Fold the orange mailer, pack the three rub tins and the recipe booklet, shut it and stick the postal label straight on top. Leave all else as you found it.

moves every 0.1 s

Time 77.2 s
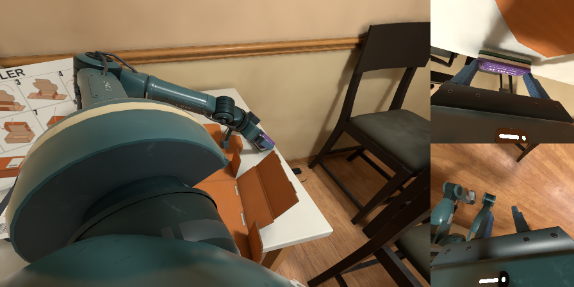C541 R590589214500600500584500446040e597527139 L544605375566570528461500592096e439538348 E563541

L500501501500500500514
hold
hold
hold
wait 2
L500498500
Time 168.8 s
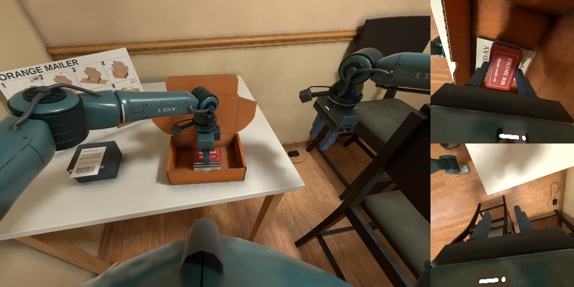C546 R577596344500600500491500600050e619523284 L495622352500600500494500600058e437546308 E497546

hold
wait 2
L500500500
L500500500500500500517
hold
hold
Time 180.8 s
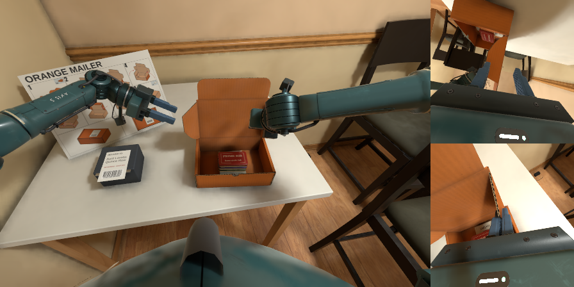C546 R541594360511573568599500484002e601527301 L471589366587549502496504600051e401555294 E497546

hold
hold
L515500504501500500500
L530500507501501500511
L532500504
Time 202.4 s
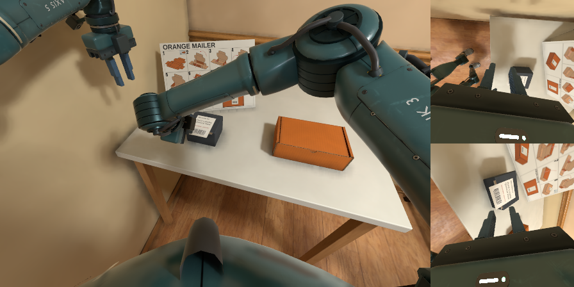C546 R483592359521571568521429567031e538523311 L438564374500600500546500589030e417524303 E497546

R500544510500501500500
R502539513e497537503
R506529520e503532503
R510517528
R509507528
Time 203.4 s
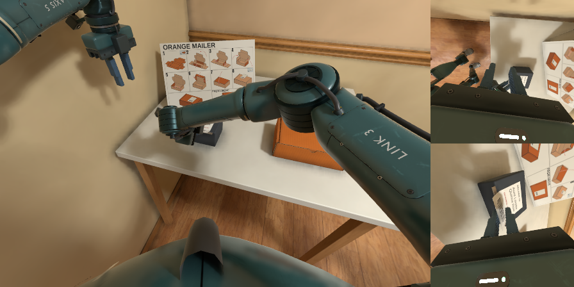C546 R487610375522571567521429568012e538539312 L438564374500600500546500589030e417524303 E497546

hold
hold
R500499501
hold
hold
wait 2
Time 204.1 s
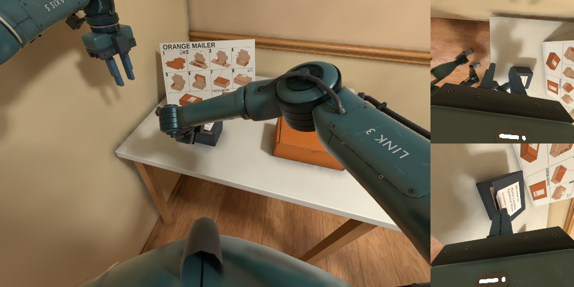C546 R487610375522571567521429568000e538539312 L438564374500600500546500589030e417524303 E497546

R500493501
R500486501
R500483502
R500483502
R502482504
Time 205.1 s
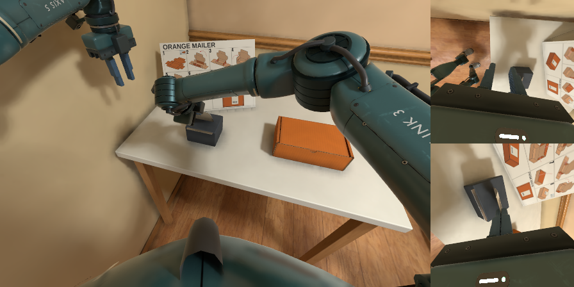C546 R488591377522570568521429567000e541528312 L438564374500600500546500589030e417524303 E497546

R522478496
R544492497499500501500
R555499498
R556500497
R554500497499500500500e548489494
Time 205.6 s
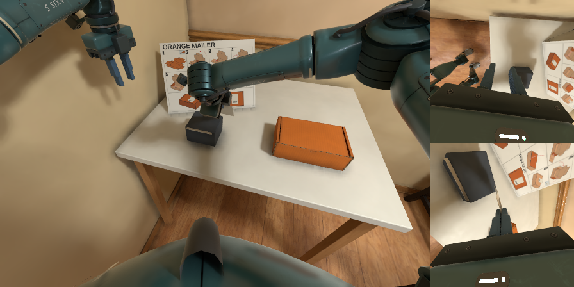C546 R509585375521571567522430568000e563520312 L438564374500600500546500589030e417524303 E497546

R555500497
R556500497499500500500
R555500497
R555500497499500500500
R554499497499500500500e542497479
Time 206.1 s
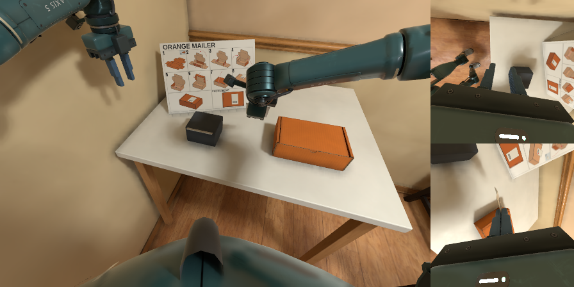C546 R536585374520572566522431569000e590517305 L438564374500600500546500589030e417524303 E497546

R555500497e541498476
R553500497499500500500e539503475
R554500497e542513472
R554499497499500500500e539515470
R556500497
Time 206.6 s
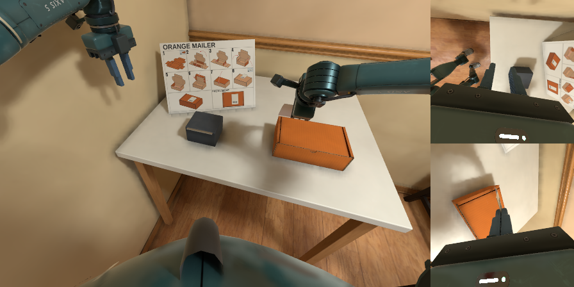C546 R566585372520573565522432570000e613521290 L438564374500600500546500589030e417524303 E497546

R555499497499500500500
R554499497e527517469
R552500497499500500500e524516469
R533500498
R510499500
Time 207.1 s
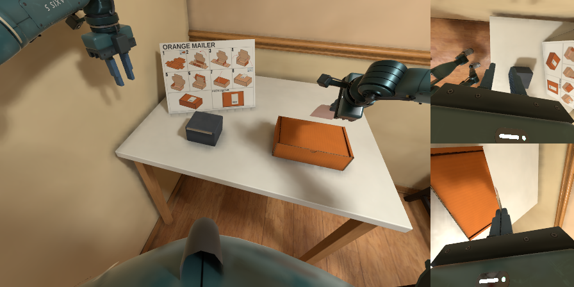C546 R595585371519574564522433571000e625527274 L438564374500600500546500589030e417524303 E497546

hold
hold
R498507498
R496514495
R497516496
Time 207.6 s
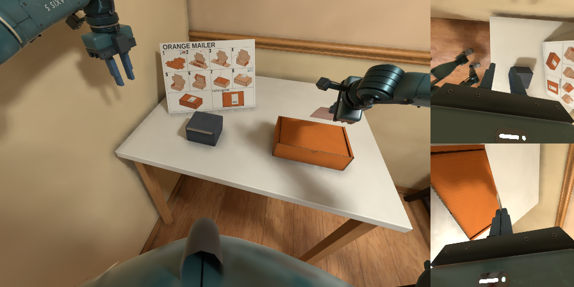C546 R595587370520574564522433571000e626528274 L438564374500600500546500589030e417524303 E497546

R499514498
R499514498
R499514497
R498514493
R497515489
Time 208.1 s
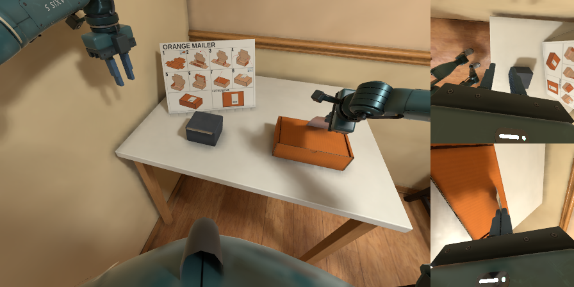C546 R594594368520574564522433571000e626530275 L438564374500600500546500589030e417524303 E497546

R497516489
R497517491
R498517493
R498516495
R498514496
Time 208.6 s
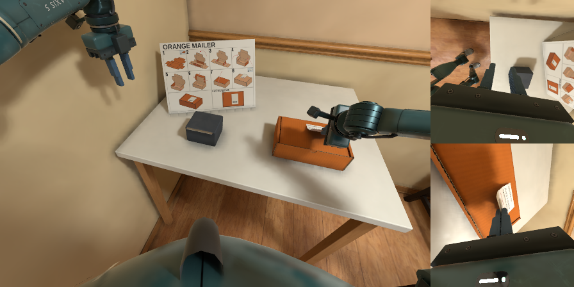C546 R592604363520574564522433571000e626534274 L438564374500600500546500589030e417524303 E497546

R499512496
R499511497
R500510498500500500514
R500506499
hold
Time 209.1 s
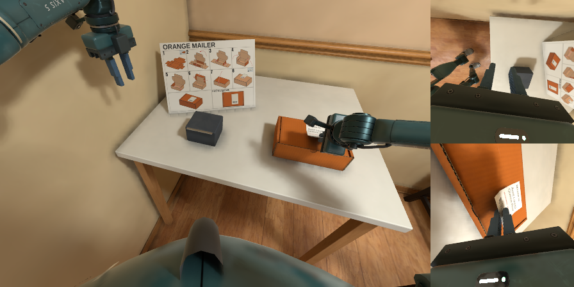C546 R592609362519574564522433571011e626536275 L438564374500600500546500589030e417524303 E497546

hold
hold
hold
R499495496
R497490490
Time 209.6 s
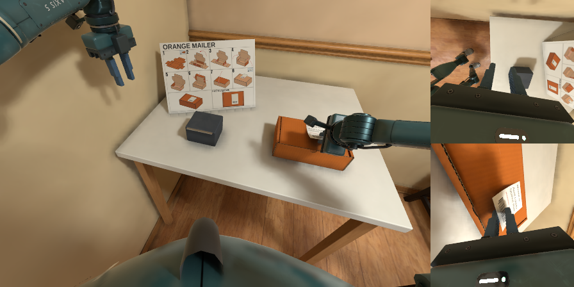C546 R592609361519574564522433571014e626535274 L438564374500600500546500589030e417523303 E497546

R494486482
R493486477
R495491484
hold
R500501500
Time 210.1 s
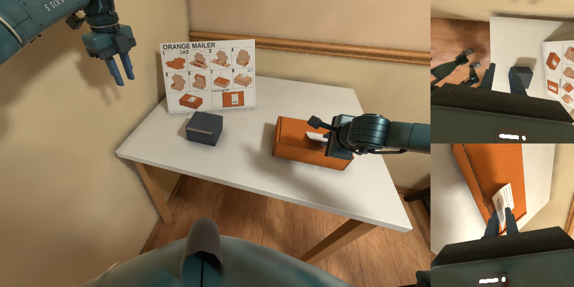C546 R589603353519574564522433571014e629535269 L438564374500600500546500589030e417524303 E497546

hold
hold
hold
hold
R502503504
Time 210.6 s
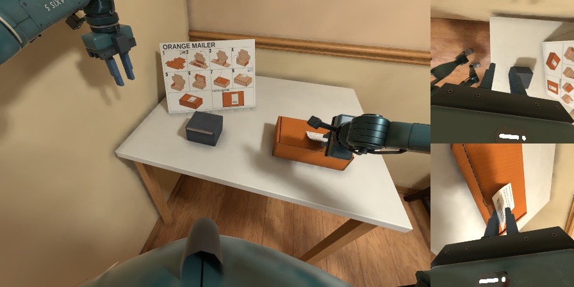C546 R589604353519574564522433571014e629535269 L438564374500600500546500589030e417524303 E497546

R503506507
R503508509
R502508509
R502507509
R503507509
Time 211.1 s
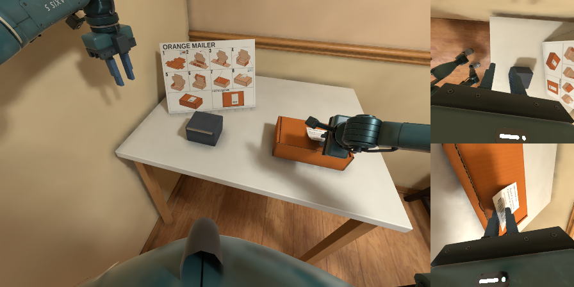C546 R591607358520574564522433571014e627536272 L438564374500600500546500589030e417524303 E497546

R503507509
R502507508
R501504505
hold
hold
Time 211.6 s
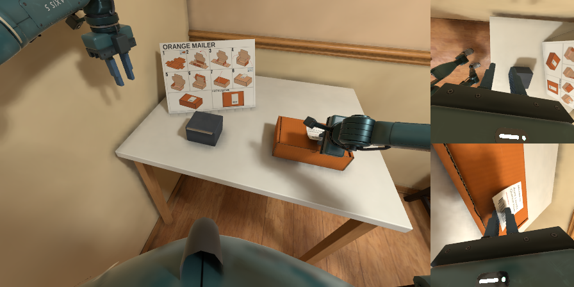C546 R592610361519574564522433571014e626536275 L438564374500600500546500589030e417524303 E497546

hold
hold
R501500501493500502507
R501501502486500504514
R500500503484500505500
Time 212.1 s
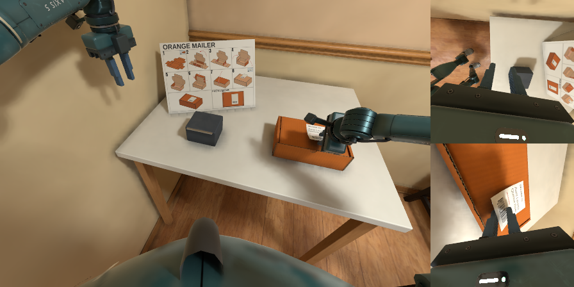C546 R592610361517581556524441577024e625535276 L438564374500600500546500589030e417524303 E497546

R500500502483500505511
R500500502483500505500
R500502502483500505507
R500502502483500506500
R500502502484500506506
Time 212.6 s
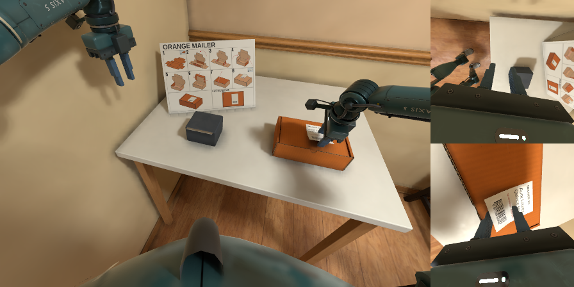C546 R592611363509596528528471591042e620532284 L438564374500600500546500589030e417524303 E497546

R500503502484500505500
R501503502484500505507
R500503502484500505500
R500503501485500505500
R500502501490499503500
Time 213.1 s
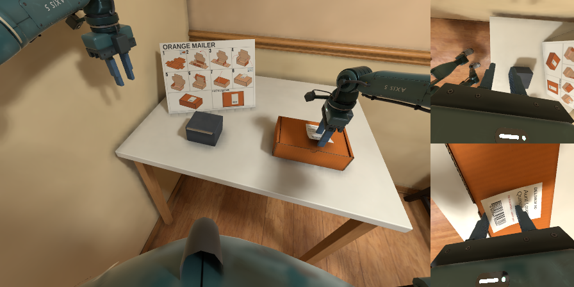C546 R593612364499600498529502596055e610535295 L438564374500600500546500589030e417524303 E497546

R500501500
hold
hold
hold
hold
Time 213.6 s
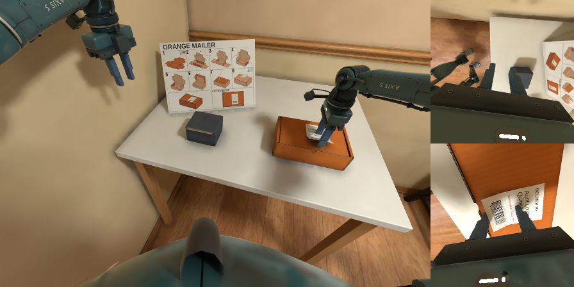C546 R592613364498600495529505596055e609536296 L438564374500600500546500589030e417524303 E497546

R501501500499501500500
R501503500
R500504500498500501500
R500504500498500501500
hold
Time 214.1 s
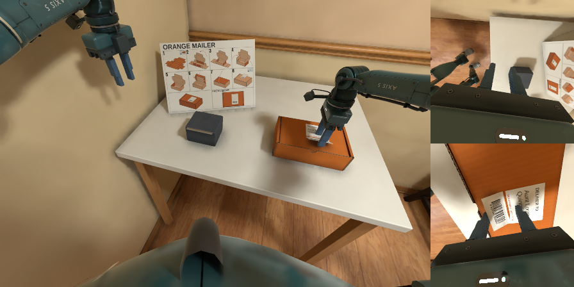C546 R593613364498600493529508595055e608537297 L438564374500600500546500589030e417524303 E497546

R500503500499500500500
hold
hold
R500503498499500500506
R499502497499500500512
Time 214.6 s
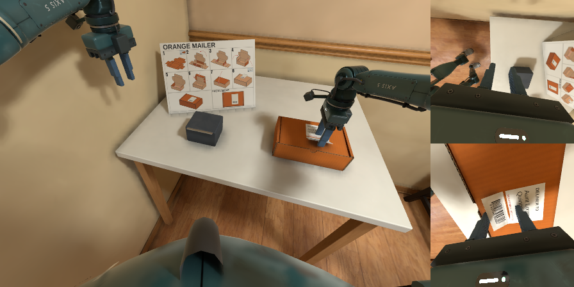C546 R593613364498600492529508595058e608537297 L438564374500600500546500589030e417524303 E497546

R499502497498500501500
R500503497
hold
hold
R500503498
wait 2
R500504498
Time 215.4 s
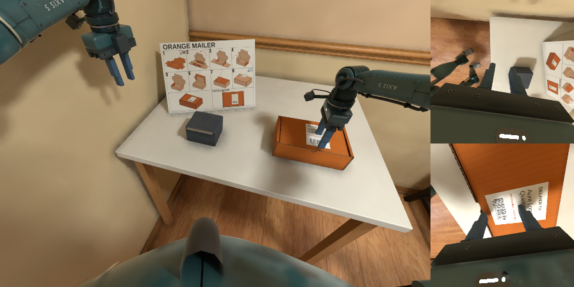C546 R593613363497600492529509595067e608537297 L438564374500600500546500589030e417524303 E497546

hold
R500499498499500500500
R501494500501500499500e501492499
R504494512505500498500
R507497524508500498500
R506503521507500498500
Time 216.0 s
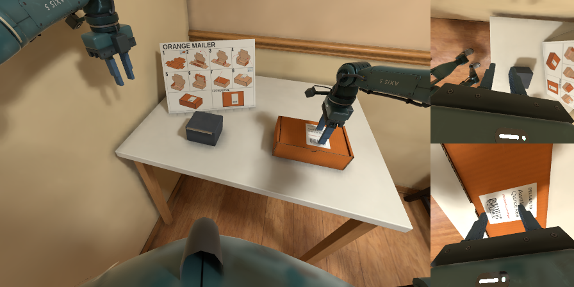C546 R594611368499600498530502595067e607535298 L438564374500600500546500589030e417523303 E497546

R503507511505500498500
R501509504503500499500
R501510501
hold
R500506500
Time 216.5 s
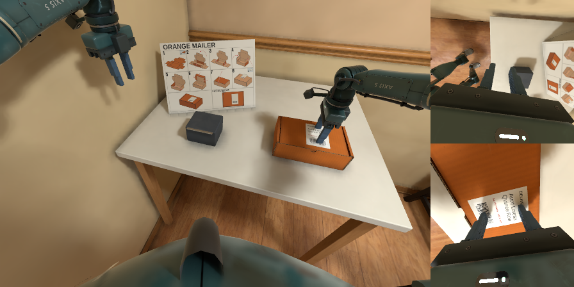C546 R595614371501600503529497596067e606537299 L438564374500600500546500589030e418523303 E497546

hold
hold
R500508500
R500509500499500500500
hold
hold
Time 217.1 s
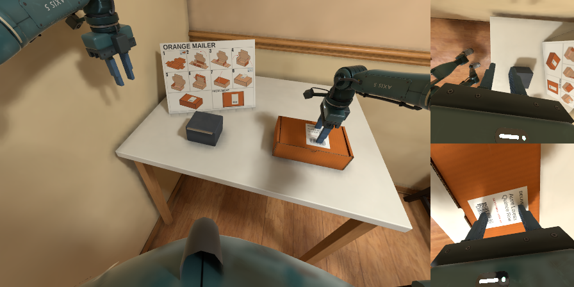C546 R595614371501600503530497595067e606537299 L438564374500600500546500589030e418524303 E497546

R501487497500500500500
R503467493502500500500
R514457486505500499500
R526464478505500498500
R534473474505500499500
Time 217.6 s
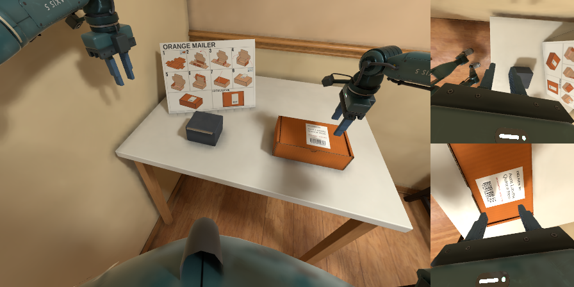C546 R603598364503599510529490595067e616529289 L438564374500600500546500589030e417523303 E497546

R538480472505500499500
R539482470505500499500
R538482471504500498500
R536482473504500498500
R532485476504500499500
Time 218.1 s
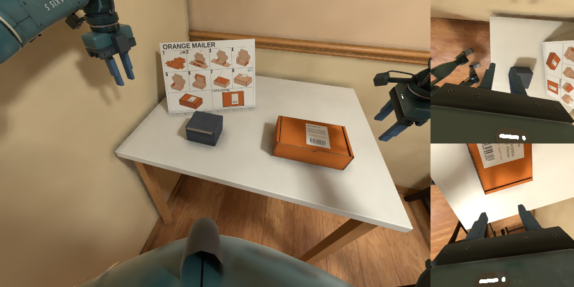C546 R623587348506598519529480594067e630530265 L438564374500600500546500589030e417523303 E497546

R520491485
hold
R500500501
hold
hold
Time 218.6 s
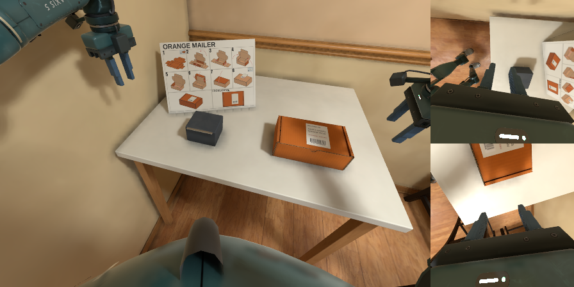C546 R627586346506598520529479593067e632531260 L438564374500600500546500589030e417523303 E497546

hold
hold
hold
hold
hold
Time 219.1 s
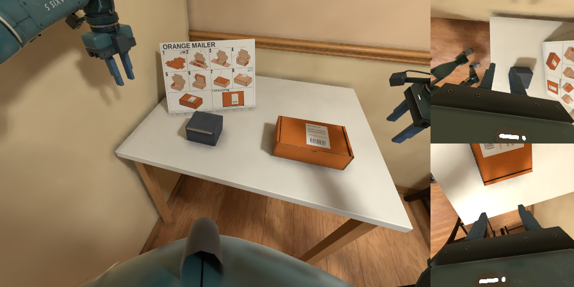C546 R627586346506598520529479593067e632531260 L438564374500600500546500589030e417523303 E497546

done
